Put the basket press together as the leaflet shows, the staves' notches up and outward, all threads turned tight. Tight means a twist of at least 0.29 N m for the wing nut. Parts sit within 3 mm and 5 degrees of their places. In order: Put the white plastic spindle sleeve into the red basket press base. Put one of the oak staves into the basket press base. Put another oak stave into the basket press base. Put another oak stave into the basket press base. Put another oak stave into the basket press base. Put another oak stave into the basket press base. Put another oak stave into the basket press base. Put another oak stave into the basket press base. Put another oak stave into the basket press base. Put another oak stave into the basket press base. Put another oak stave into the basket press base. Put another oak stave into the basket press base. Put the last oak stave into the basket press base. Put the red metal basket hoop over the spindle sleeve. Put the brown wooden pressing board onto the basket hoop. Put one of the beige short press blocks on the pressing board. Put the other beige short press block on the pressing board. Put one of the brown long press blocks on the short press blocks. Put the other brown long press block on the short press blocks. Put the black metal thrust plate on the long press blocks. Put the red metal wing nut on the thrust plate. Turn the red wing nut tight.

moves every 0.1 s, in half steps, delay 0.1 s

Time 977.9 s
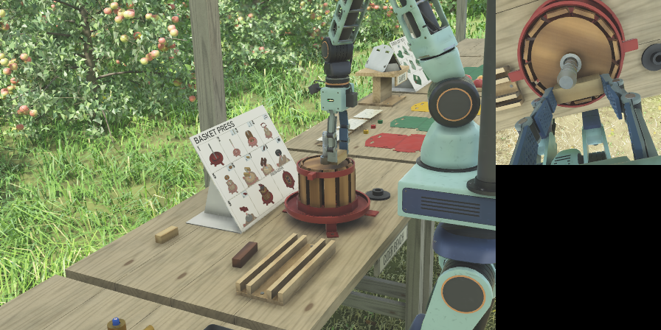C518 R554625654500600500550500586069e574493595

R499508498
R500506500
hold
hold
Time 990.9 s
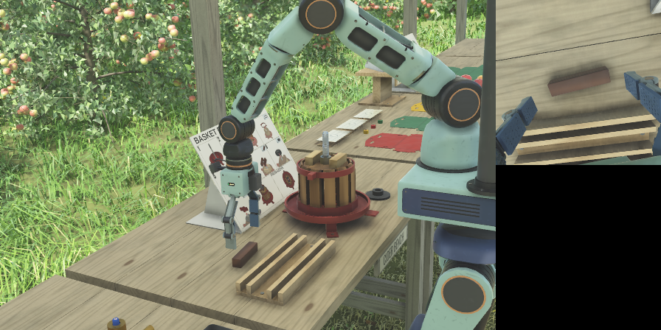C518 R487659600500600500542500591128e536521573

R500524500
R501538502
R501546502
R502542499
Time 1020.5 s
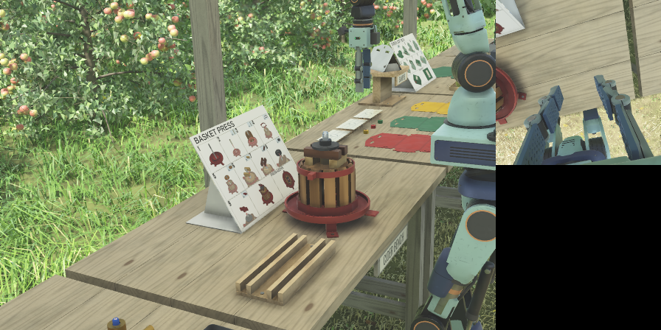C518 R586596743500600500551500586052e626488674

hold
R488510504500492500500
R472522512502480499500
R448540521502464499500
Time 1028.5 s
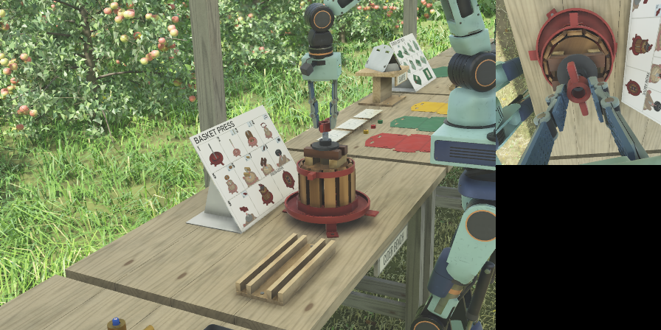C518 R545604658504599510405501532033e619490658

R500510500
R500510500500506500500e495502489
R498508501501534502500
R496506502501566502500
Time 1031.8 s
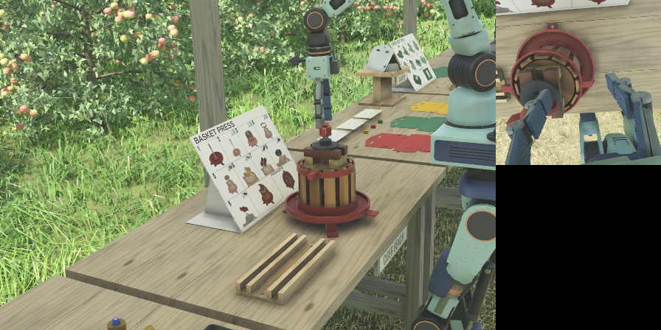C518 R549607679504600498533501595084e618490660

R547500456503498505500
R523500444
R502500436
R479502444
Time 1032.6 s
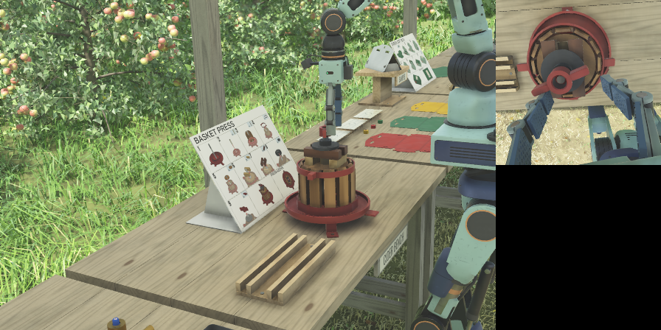C518 R551608662500600501532499595083e624489658

R452500542e460516491
R473502554
R495502561
R519502560
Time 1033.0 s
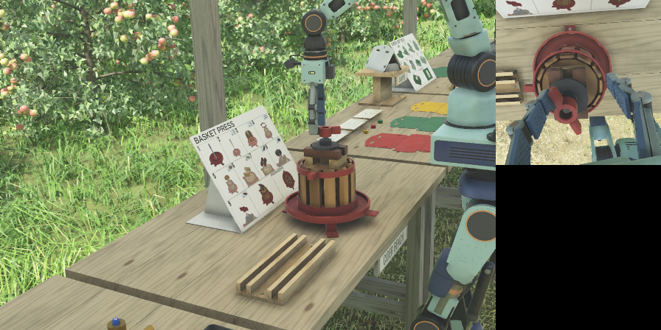C518 R541608669500600500532500595084e615492656

R538500550
R555500529
R562500507
R559502484
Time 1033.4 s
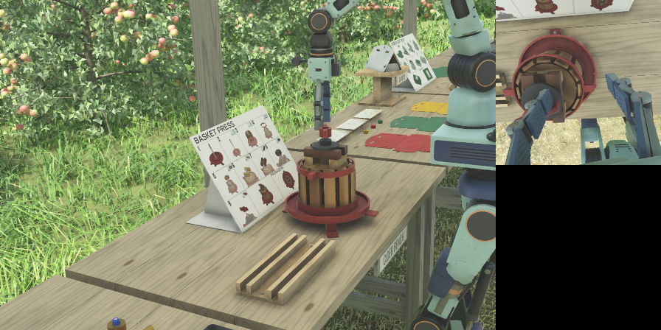C518 R548608679499600500532500595084e620490660

R548502462
R531502446
R508500440
R486500440
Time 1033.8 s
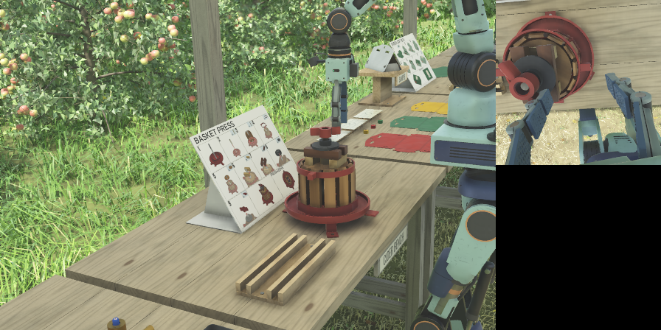C518 R558608672499600500532500595084e630487662

R463502449
R447502466
R437500489
R440500514
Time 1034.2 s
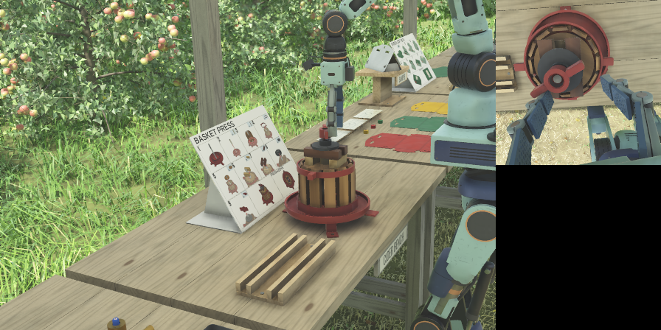C518 R552608662500600501532499595083e624489658

R449500537
R468502552
R488502562
R512502561
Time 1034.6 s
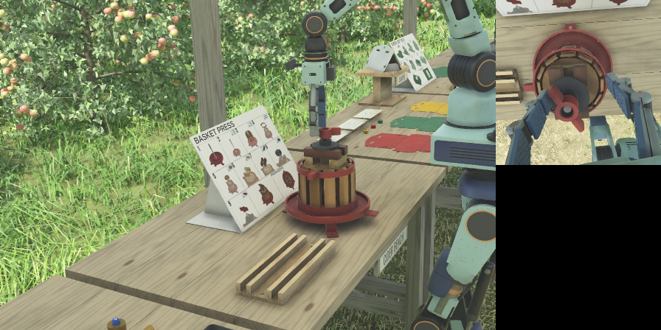C518 R541609668500600500532500595084e615492657

R533500553
R551500535
R563500513
R560502490
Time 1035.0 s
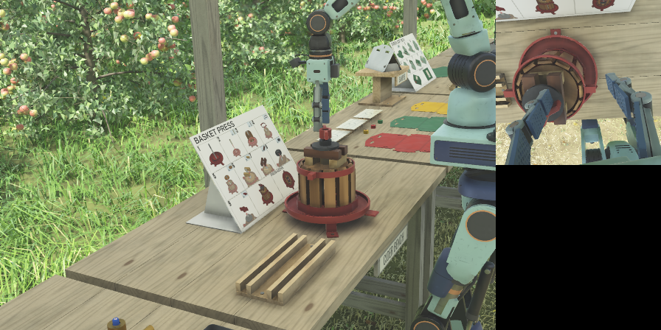C518 R547609679500600500532500595084e619490661

R553502467
R535502449
R514500439
R490502440
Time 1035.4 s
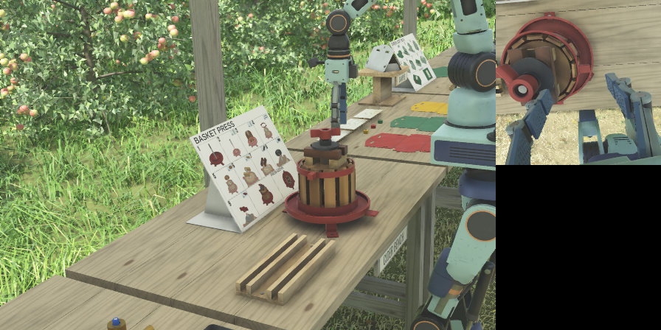C518 R558609673499600500532500595084e629487662

R469502446
R452502461e459512471
R440500483
R439500508
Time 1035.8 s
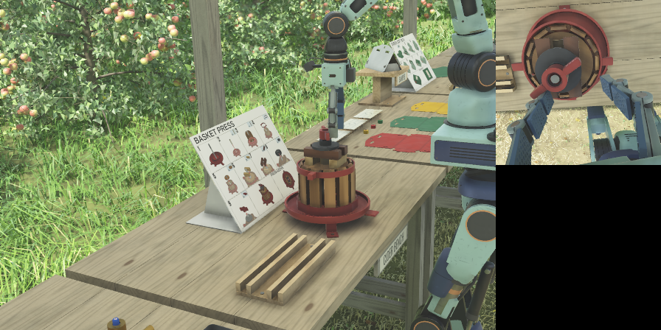C518 R553610662500600501532499595083e624489658

R445500532
R460500549
R483502560
R506502562
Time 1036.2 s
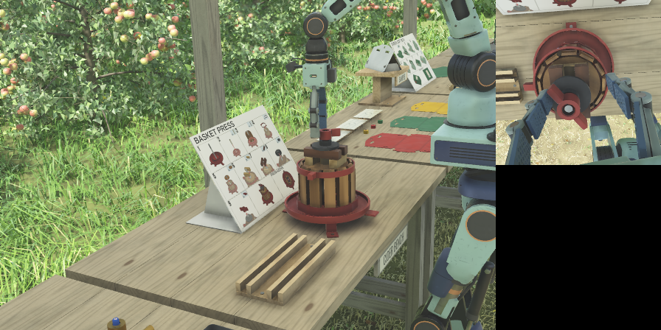C518 R541610667500600500532500595084e615492656

R530500556
R547500541
R558502518
R560502495
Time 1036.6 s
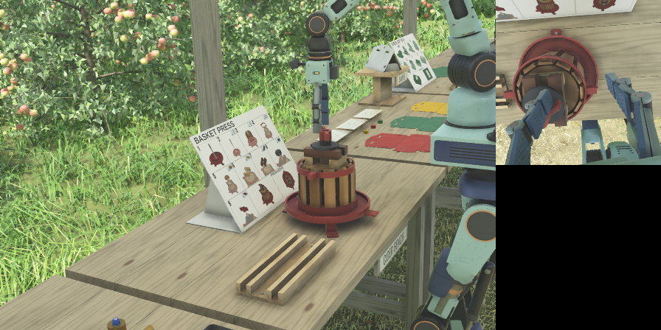C518 R547610679500600500532500595084e618491660

R555502472
R539500454
R521500443
R518502446
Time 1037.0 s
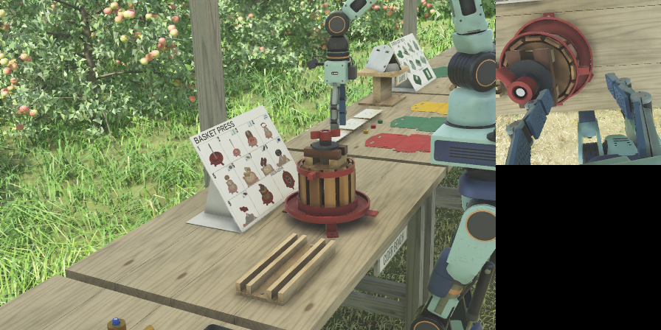C518 R558610674499600500532500595084e628488662

R530502461
R526500462
R501500448
R469500451
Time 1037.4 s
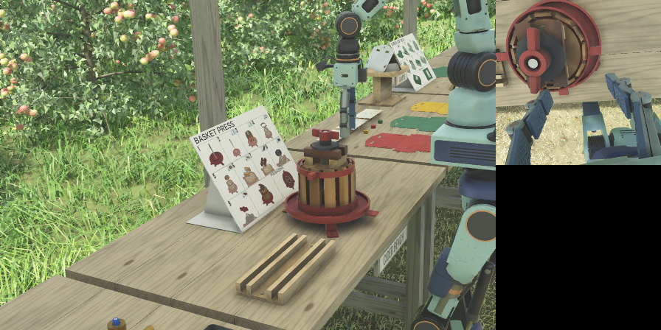C518 R563610664499600501532500595084e633487662

R442500473
R431498496499500498478
R431496510
R451496513
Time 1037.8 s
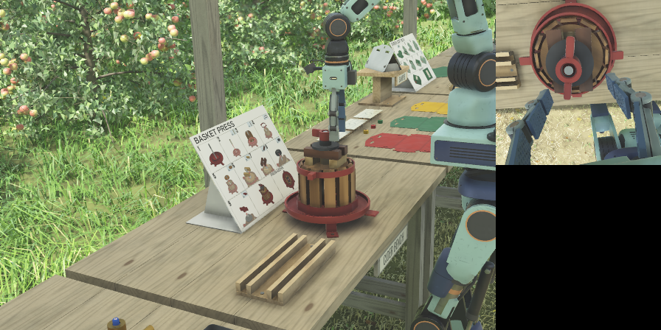C518 R552610657501600501532499595083e624489657

R479498508499500503500
hold
hold
hold
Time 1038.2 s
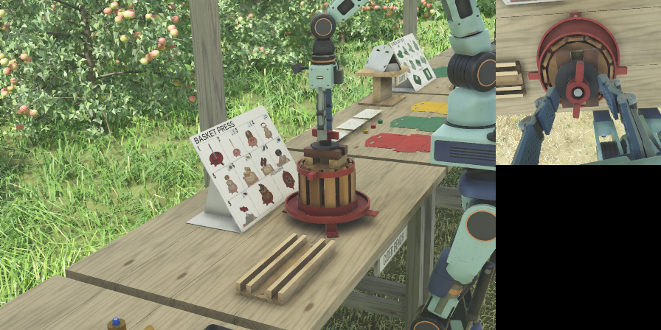C518 R546610659500600500532500595062e619491656

hold
hold
R499500498500494500488
R501500497500488500460
R502500499500492500460
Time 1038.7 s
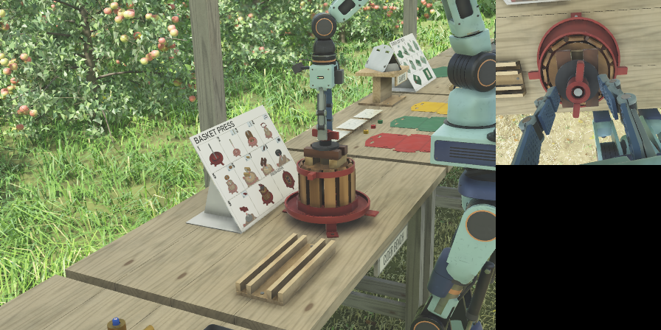C518 R546610659500600500530500595060e619491656

R500500500500496500460
R500500500500498500463
hold
hold
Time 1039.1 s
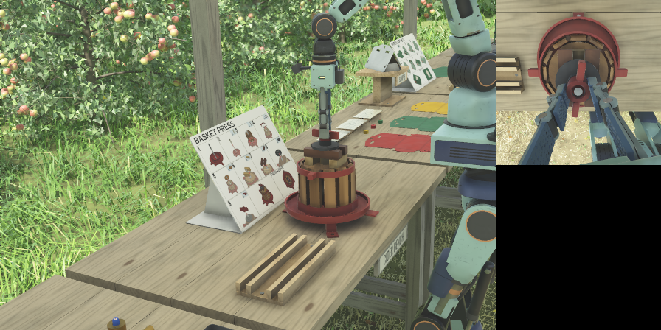C518 R546610659500600500526500597031e619490657

R500500500500506500500
R500500500500534500500e498502487
R498500501500568500500
R497500499500592500500
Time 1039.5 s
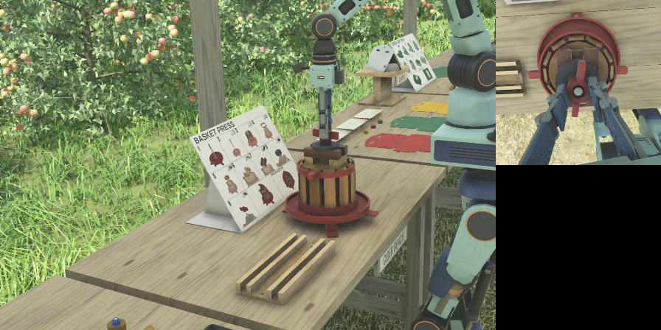C518 R546610659500600500537500593031e619491656

R497500499500608500500
R498502501498614501500
R498502501498612501500
R498502501498610501500
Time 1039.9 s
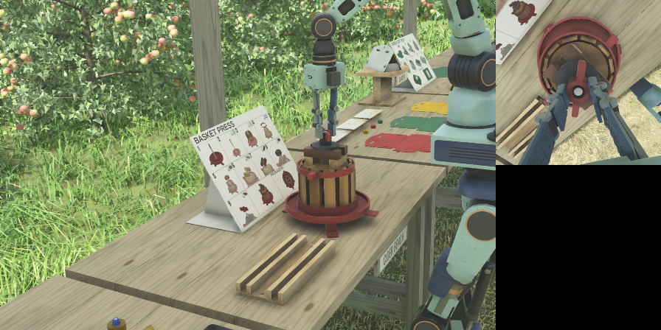C518 R546610659500600500591500541031e619491653

R498500501498596501500
R498500501500560500500
hold
hold
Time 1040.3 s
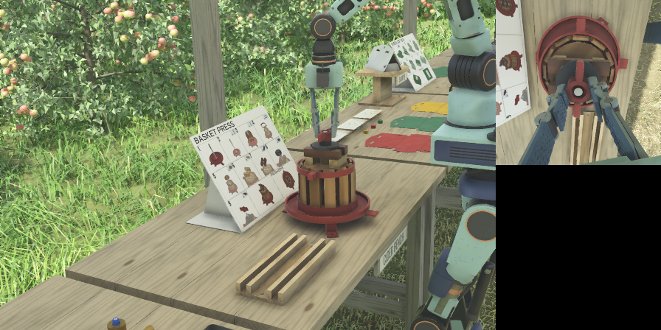C518 R546610659500600500597500477032e619491650

hold
R498500501498504501526
hold
hold
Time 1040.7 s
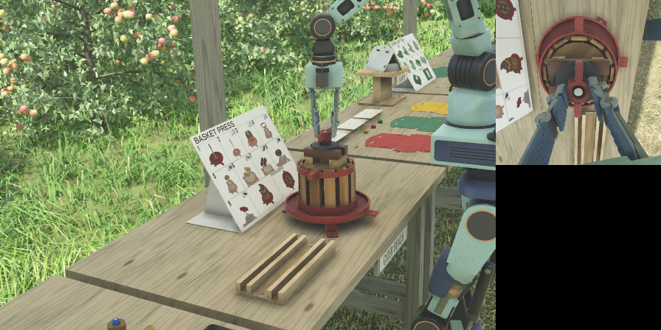C518 R546610659500600500597500475035e619491650

hold
hold
hold
R500492500502500499503
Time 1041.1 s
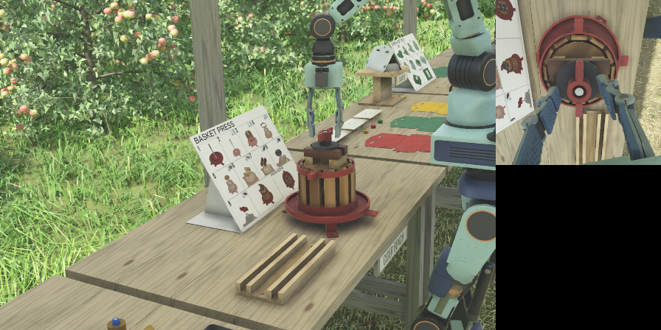C518 R546610659500600499596500474058e619491650

R500478500
R502450499500500500513
R502420499
R500400500500500500518
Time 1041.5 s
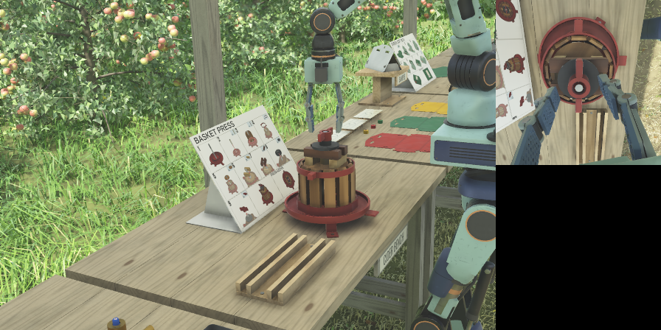C518 R546604659500600500597500474067e622490652

R500396500
R500412500500500500513
R500440500
R500468500
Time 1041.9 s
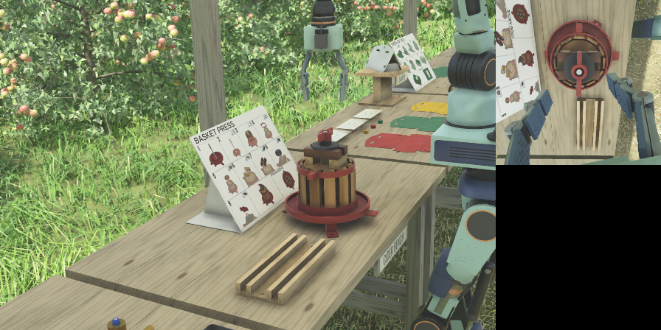C518 R546583659499600500596501474090e631487658

R500488500
hold
hold
hold
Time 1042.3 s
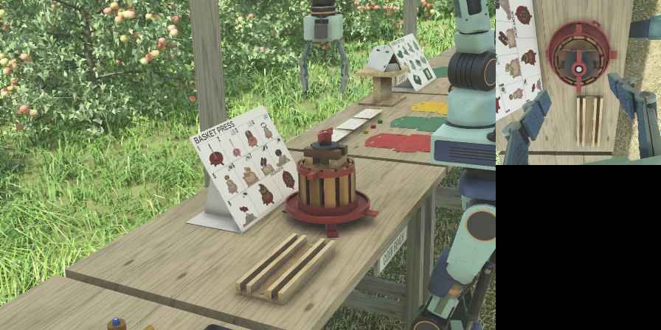C518 R546579659499600500596501474090e632487659

hold
hold
hold
hold
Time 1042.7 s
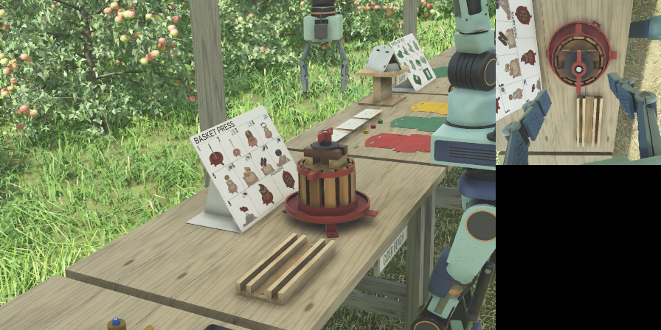C518 R546579659499600500596501474090e632487659

hold
hold
